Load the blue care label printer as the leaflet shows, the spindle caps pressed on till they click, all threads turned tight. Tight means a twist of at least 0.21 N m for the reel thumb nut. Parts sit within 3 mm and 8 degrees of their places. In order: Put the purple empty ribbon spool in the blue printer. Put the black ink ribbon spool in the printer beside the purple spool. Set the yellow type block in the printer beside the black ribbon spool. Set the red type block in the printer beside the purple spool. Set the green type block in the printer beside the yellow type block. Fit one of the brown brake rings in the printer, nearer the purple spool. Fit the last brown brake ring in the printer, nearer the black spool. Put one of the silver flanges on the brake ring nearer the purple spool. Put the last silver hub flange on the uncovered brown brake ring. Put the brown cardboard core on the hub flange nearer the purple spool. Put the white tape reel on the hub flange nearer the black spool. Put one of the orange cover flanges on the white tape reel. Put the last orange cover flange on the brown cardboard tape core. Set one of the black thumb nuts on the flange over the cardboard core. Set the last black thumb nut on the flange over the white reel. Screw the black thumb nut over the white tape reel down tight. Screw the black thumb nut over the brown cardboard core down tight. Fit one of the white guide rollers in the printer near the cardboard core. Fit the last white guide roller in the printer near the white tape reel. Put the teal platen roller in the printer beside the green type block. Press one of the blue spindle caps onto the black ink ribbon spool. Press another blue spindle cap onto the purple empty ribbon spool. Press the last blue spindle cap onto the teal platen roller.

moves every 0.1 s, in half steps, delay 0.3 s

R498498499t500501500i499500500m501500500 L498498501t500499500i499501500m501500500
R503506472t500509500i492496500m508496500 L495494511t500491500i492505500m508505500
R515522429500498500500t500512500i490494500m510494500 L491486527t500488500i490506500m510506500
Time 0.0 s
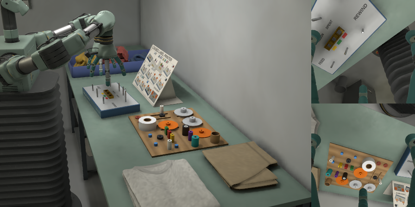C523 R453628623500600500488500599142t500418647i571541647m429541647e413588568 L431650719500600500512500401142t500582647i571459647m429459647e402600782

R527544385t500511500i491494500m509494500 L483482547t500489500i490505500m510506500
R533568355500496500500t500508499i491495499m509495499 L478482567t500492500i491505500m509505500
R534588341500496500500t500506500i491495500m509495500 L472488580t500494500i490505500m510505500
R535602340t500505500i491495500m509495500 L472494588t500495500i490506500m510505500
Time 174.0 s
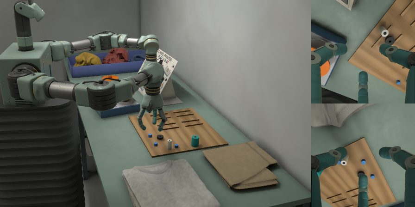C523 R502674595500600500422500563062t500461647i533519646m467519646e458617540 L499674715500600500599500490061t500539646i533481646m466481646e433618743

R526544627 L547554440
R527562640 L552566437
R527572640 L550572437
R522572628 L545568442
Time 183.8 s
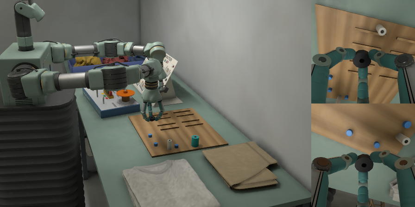C523 R500680629500600500529500404026t500481646i519511646m481511646e465610569 L506679698498600501544500590026t500519646i519488646m482489646e443625728

R480478489500398500500 L461480492505422505500
R480480489500404500500 L463480492505426505500
R484484491500428500500 L473486493505444505500
L483490495
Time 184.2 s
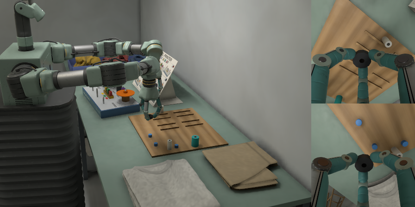C523 R498677628500600500574500433026t500481646i519511646m481511646e464606566 L500676696495600501504499600026t500519646i519488646m482489646e442625731

hold
hold
R498498499 Lt500488495i483511490m518510490
hold
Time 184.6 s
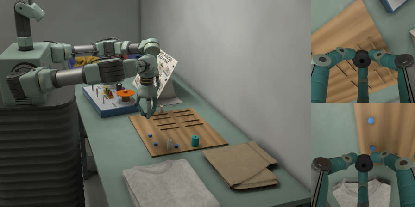C523 R495675626500600500595500470026t500481646i519511646m481511646e463603565 L496674695492600501471496596026t500519646i519488646m482489646e441625732

R496498499500494500500 L496496499500496500500
R495494497500468500500 L490494497502476501500e503492497
R491492494500438500500 L485494496503454503500e498492501
R489490493500414500500e499498496 L483496495505436503500e502496501
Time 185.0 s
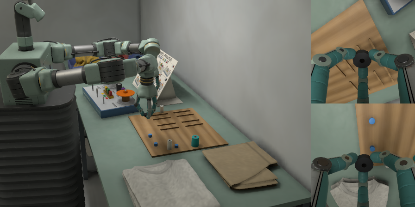C523 R495675627500600500596500472026t500481646i519511646m481511646e463602565 L495674695492600501470496595026t500519646i519489646m482489646e441625732

R489494493500408500500 L485498496505430503500e501500498
R493496496500430500500 L488500497505446503500
hold
L496498499
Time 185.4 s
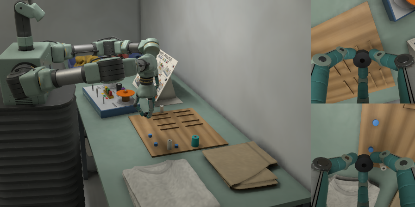C523 R495674626500600500600500496026t500481646i519511646m481511646e463601564 L494673695491600501453495588026t500519646i519489646m482489646e441624733

hold
hold
hold
B500503503
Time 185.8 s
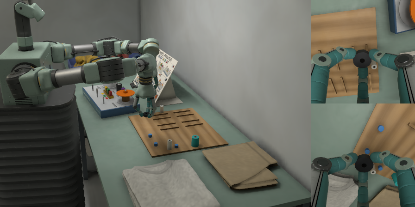C523 R494674626500600500597500526026t500481646i519511646m481511646e463601564 L493674695489599501434492575026t500519646i519489646m482489646e441624733

B498512514
B495526530
Lt500487494i482509491m517511491 B492540546
B490551559
B488559569
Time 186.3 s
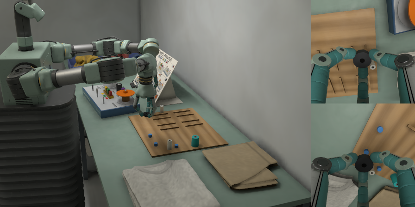C523 R494674628500600500596500528026t500481646i519511646m481511646e463601567 L492673697489599501433491574026t500519646i519489646m482489646e439624735

Rt500512495i483490491 B487563574
B487562573
B487558568
B489551560
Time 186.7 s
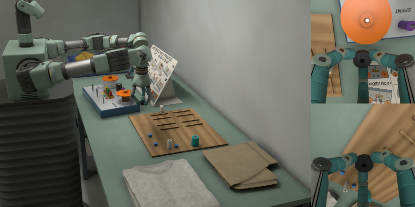C523 R488674661500600500592500539026t500481646i519511646m481511646e465601602 L478674729489599500424492565026t500519646i519489646m482490646e416624765

B492540549
B495527533
R505500491502500501500 B497513516
hold
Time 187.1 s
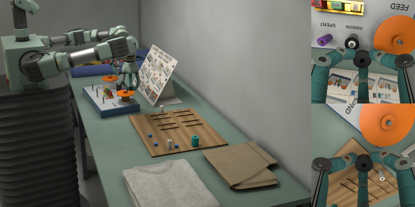C523 R469674713500600499581500558026t500481646i519511646m481511646e461601643 L444674778490599497412492547026t500519646i519489646m482490646e382624795

hold
hold
hold
R492496508
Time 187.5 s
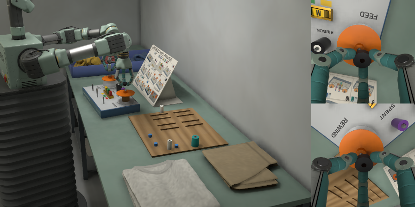C523 R461674727500600499578500563026t500481646i519511646m481511646e458601656 L432674790490599496410492542026t500519646i519489646m482490646e371624802

Li484510491m518509490
hold
hold
hold
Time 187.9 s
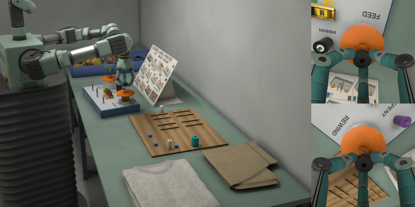C523 R462674725500600500578500563026t500481646i519511646m481511646e458601656 L433674788489599497410492542026t500519646i519489646m482490646e370624803

hold
hold
Li482509491m516511491
hold
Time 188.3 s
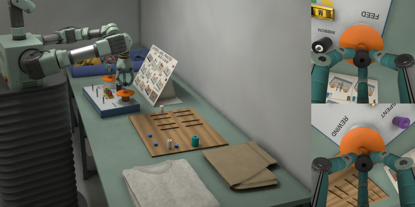C523 R462674726500600500578500563026t500481646i519511646m481511646e458601657 L433674789490599496410492542026t500519646i520489646m483489646e370624803

R497502497 L497502497501500498500
R497512495 L497514497503500497500
R496522493 L497526497505500495500
R495526495 L497530497
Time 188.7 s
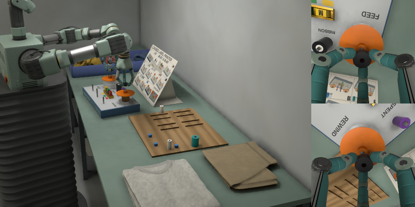C523 R462674726500600500578500563026t500481646i519511646m481511646e458601656 L433674789489599496410492542026t500519646i520489646m482490646e370624803

R497522495 L497524497
R497516497 L497516497
R499510498 L499508498
R499508498 L499506498
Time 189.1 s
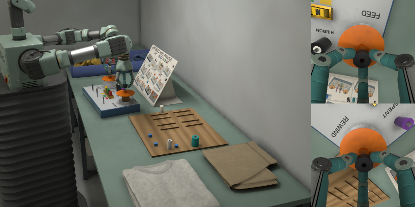C523 R462676726500600500578500563026t500481646i519511646m481511646e458603656 L433676789491600498409493542026t500519646i519489646m482490646e369627803

R499508498i482492491m515491493 L498506499
hold
L498500499
hold
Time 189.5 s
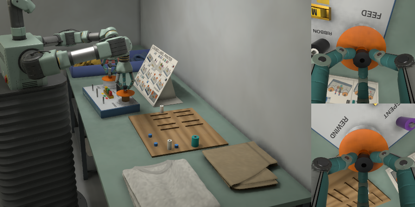C523 R462679725500600500578500563026t500481646i519511646m481511645e459604656 L433679788492600499409493542026t500519646i519489646m482490646e369629803

hold
Rm517490491
R498498499
R498498501
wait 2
R498498501500548500500 L498500499500544500500
R497498503500596500500 L499500498500590500500
R497498503500638500500 L501500498500628500500
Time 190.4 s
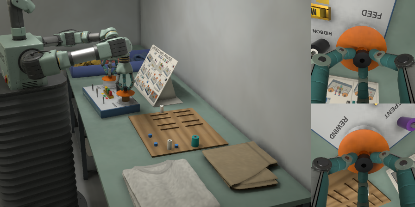C523 R462680725500600500578500563026t500481646i518511646m481511646e459605656 L433680788492600499409493542026t500519646i519489646m482490646e369629803

R497498503500654500500 L501500498500644500500
R497498503500660500500 L501500498500650500500
R497498503501662498500 L499500498501652498500m517509492
R498498501501664498500 L499500498501652498500
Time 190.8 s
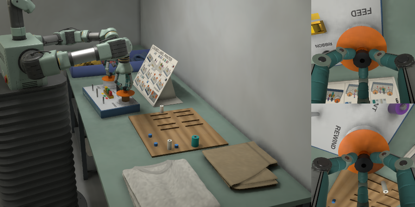C523 R462680726500600500598500522026t500481646i518511646m480511646e459606657 L433680788492600502435493576026t500520646i519489646m482490646e369626803

R498498501501664498500e503530503 L499500498501650498500
R498498501502664501500 L499500498500650500500
R499498502502664501500 L499500498500650500500
R500498500502664501500 L499500498500652500500
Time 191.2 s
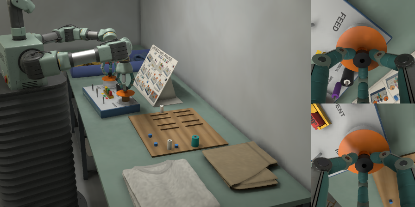C523 R462680726500600500581499441026t500481646i518511646m481511646e459608657 L433680788496600507509493599026t500519646i519489646m482490646e368622804

R498498499500662500500 L499500498500652500500
R498498499500662500500 L496500499501652498500
R498498499500662500500 L496500499501650498500e483492510
R499498498500664500500 L496500499501650498500
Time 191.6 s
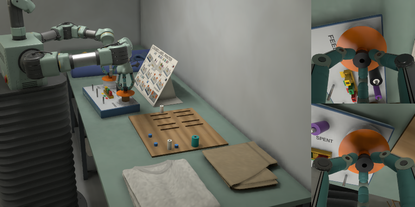C523 R462680726500600500507500400026t500482646i519512646m481512646e460613656 L433680788502600508577493563026t500519646i519488646m482490646e365618806

R497498497500664500500 L496500499501650498500i484511491
R497498497500664500500e499540502 L496500499500652500500m518509490e495494503
R497498497500664500500 L496500499500652500500
R497498497502664501500m514489492 L498500499500652500500
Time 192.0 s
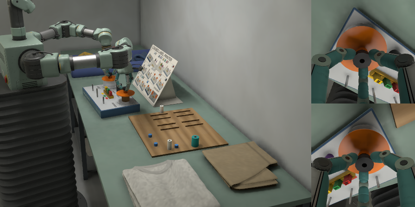C523 R463680726500600500430500429026t500481646i519511646m482512646e460617656 L433680788508600504599493489026t500519646i519488646m482490646e362615808

R494498498502662501500 L498500499501650498500
R494498498502662501500 L498500501501650498500
R494498498500662500500 L498500501501650498500
R494498498499664502500 L498500501500652500500
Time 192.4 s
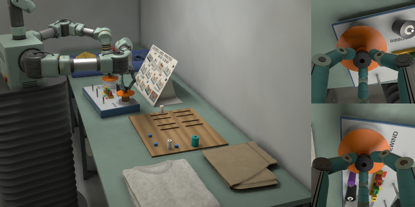C523 R463680726501600500400501507026t500481646i520511646m482511646e460622655 L433680788508600497561493421026t500519646i519489646m482490646e361614808

R494498500500664500500 L498500501500650500500
R494498500500664500500 L500500500500650500500
R494498500500654500500e492544514 L500498500500644500500
R494498500502614501500 L500498500500606500500
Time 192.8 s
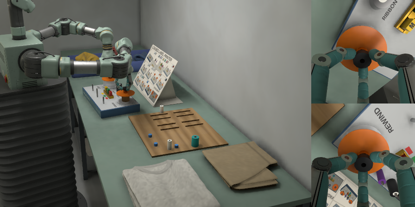C523 R462680725501600500432500573026t500480646i519510646m481510646e460628655 L433680788504600493496493400026t500519646i519489645m482490646e362611808

R496498501502568501500 L498498499500564500500
hold
hold
hold
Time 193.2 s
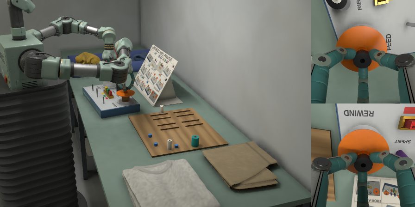C523 R462680725500600500506500600026t500480646i518510646m481510646e459634656 L433680788498600492429493430026t500520646i519489645m482490646e365609805

hold
R496498501500496500500t500510495i488494494m512494494 L498500499500496500500t500490496i488508494m513507494
R496498501500492500500t500504498i496498498m504498498 L498500499500492500500t500496498i496503498m505502498
R496498501500484500500t500499500i501500500m499500500 L499500498500482500500t500501500i501500500m499500500
R498498499500470500500t500498500i502501500m499501500 L499500498500470500500t500502500i501499500m498499500
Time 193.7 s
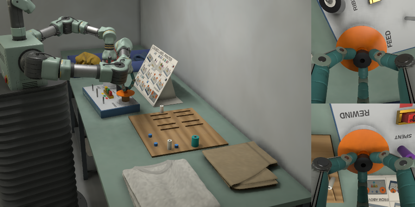C523 R462680725500600500519500598026t500480646i518511646m481510646e459635656 L433680788497600492421493439026t500520646i519489645m482490646e365608805

R498498499500434500500t500497500i503502500m498502500 L499500498502432499500t500503500i502498500m497499500
R500498500500396500500t500497500i504502500m498503500 L499500498504394499500t500504500i503497500m497498500
R500498500500364500500t500497500i502501500m498502500 L497498497506362500500i502498500
R498496499500350500500m499500500 L499498496508348502500t500503500m498499500
